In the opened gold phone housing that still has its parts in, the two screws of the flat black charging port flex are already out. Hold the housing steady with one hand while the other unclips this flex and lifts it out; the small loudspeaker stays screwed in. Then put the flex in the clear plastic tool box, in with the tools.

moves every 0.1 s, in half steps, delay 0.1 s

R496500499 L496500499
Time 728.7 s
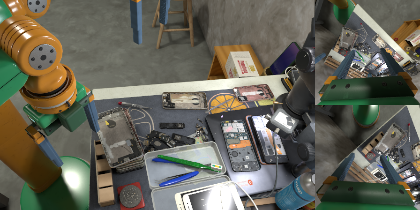C553 R463605303500600500561500579080e425557272 L497583364501600499560500580080e464537401

R497500503504502501500 L498502500500504500500
R500500510508506500500 L501506502502512499500
R500500518516512500500e497494495 L507514504502524499500
R502498525522518501500 L511518505504534499500
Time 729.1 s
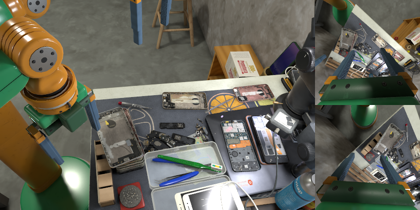C553 R464605305499600504563497577080e425558271 L498584364501600500565499576080e464537401

R503498530526522502500 L513520507505538497500
R503498532529522501500 L513522507505538497500
R503498532529520501500 L513522505505538497500
R504496532529520501500 L515522506507540498500
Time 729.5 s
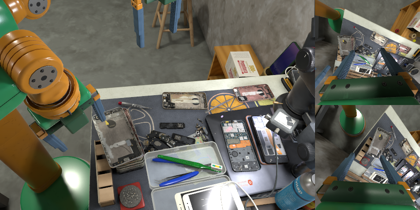C553 R465604311500597523574484565080e424559269 L501589366502600503583496555080e466540401

R504496532529522501500 L515522508507540498500
R504496532529522501500 L515522508505538497500
R504496532529522501500 L513522505505538497500
R505496530529520501500 L513522505505538497500
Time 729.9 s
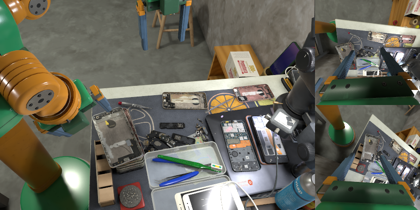C553 R467603318505590542583473548080e423563266 L505594367505600506595493529080e468542401

R505494530529520501500 L513520505505540497500
R505494530529520501500 L513520505505540497500
R505494530529520501500 L515522506505538497500
R505494528529522501500 L515522506505538497500
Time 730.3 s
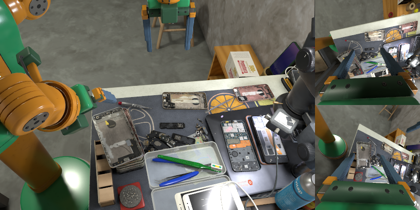C553 R468603324512580559590466529080e421569263 L508598368509599508600491500080e469544401

R505494528529522501500 L515522508505538497500
R505492530529520501500 L513522505505540497500
R505492528528520503500 L513520505505538497500
R505492528528520503500 L515520506505538497500
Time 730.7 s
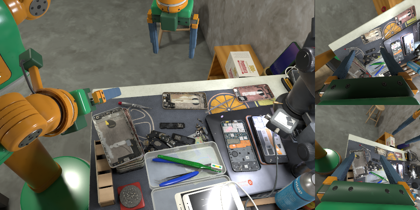C553 R470601330521567571593463507080e418575260 L512603369512599509595491471080e470547402

R508494527529520501500 L515520506505538497500
R506494526529522501500 L513522505505540497500
R506492526529522501500 L513522505505540497500
R506492526529520501500 L516522504505540497500
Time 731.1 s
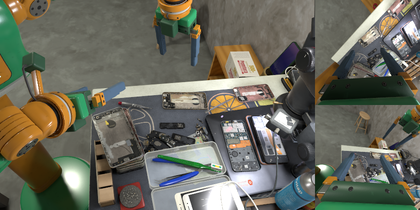C553 R473600336532552579593466485080e415582259 L516608371516598509583491445080e471550402

R506492526529520501500 L515522506505538497500
R506492524529520501500 L515520506505538497500
R506490524529520501500e486540513 L514520503505538497500
R506492524529522501500 L514520503505538497500
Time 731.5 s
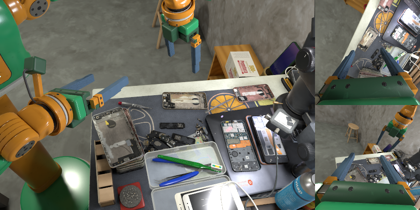C553 R475599341544536582589471465080e412589259 L520613372520598507564493424080e472553403

R506490524529522501500 L514520503505538497500
R507490522529520501500 L514522503505540497500
R507490522529520501500 L515522506505540497500
R507490522529520501500 L515520506505538497500
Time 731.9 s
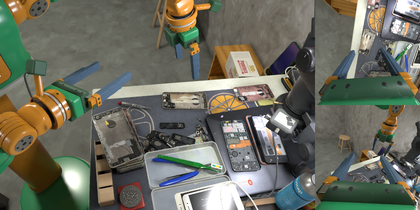C553 R477598346557520580582481446080e408599263 L523618373523597505539496408080e472555403

R508492518527520500500 L513520505505536497500
R506492516524520502500 L512518503503534497500
R505494514522518501500 L510516502503532497500
R503494511518514500500 L508512502503524497500
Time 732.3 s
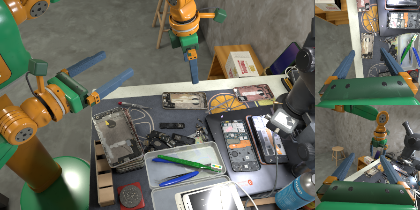C553 R479596351567506574574494433080e403611275 L527622374525597502514498401080e472557404

R502496507513510499500 L504508501502516499500
R501498502506506499500 L502504500500510498500
L500502500500506498500
hold
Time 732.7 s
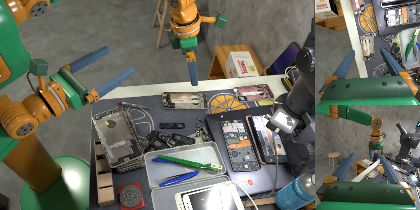C553 R480596352572500569569499428080e399616283 L528624374526597500503500400080e472558404

hold
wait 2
R496498501 L496498499
R494498501502500500500 L494496499
L494496501
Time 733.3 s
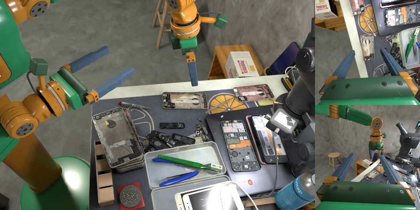C553 R480596353572500569569499428080e399616283 L528624374526596500502500400080e472558404

L494498501
hold
hold
R496502499
R496510499e502508499 L496508499e500510498
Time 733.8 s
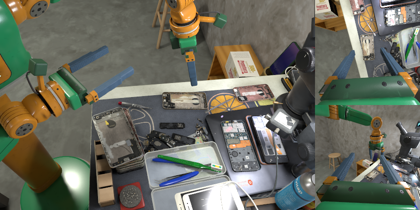C553 R480596353572500569569500428080e398616283 L528624374526596500502500400080e472558404

R496522499e504522499 L496524501e500524498
R498536500e504536501 L498538501e500538498
R498548500e500542500 L498548500e502544499
R498552501e498542500 L498552500e503544497
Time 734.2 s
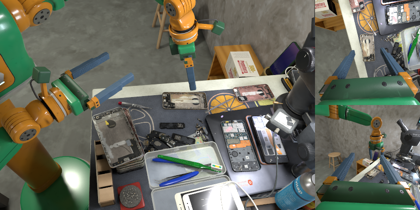C553 R480602352572500569569500428080e398620283 L528630374526596500502500400080e472563404

R498546500e500540500 L496544499e502540499
R496542499e502540500 L496538499e500540500
R496540499e502542500 L496538499e500542500
R496540499e504542501 L498540501e500542498
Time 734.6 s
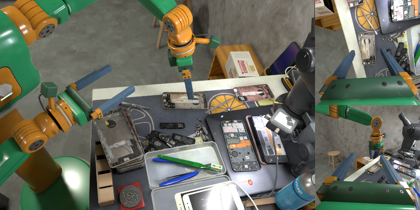C553 R480612352572500569569500428080e398629283 L528640374526596500502500400080e472572404

R498542500e504542501 L498542501e500542498
R498542500e502542500 L498542500e500544498
R498538501e503542503 L496538499e500542500
R496528501e507540504 L496526499e500540500
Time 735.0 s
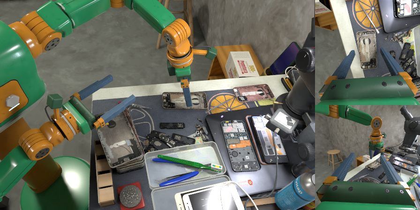C553 R480621352572500569569500428080e398638282 L528649374526596500502500400080e472581404

R496514499 L496512499
hold
L498498501
hold
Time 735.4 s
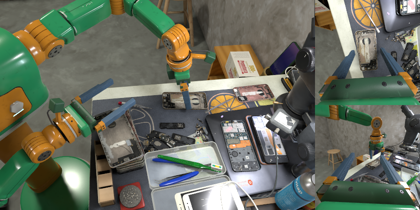C553 R479624352572500569569500428080e399644283 L528652374526596500502500400080e472586404

hold
L496502499
L496510501
L495518503
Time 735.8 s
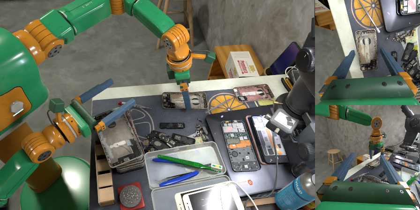C553 R479624352572500569569500428080e399643283 L528652374526596500502500400080e472586404

L495518503
L498514501
L498514501
L496516499
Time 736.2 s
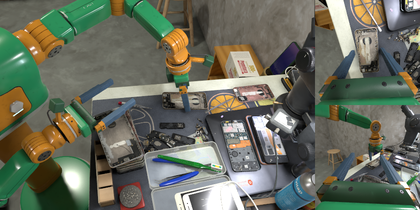C553 R479624352572500569569500428080e399643283 L528656374526596500502500400080e472587404

L496512499
hold
L498502501
hold
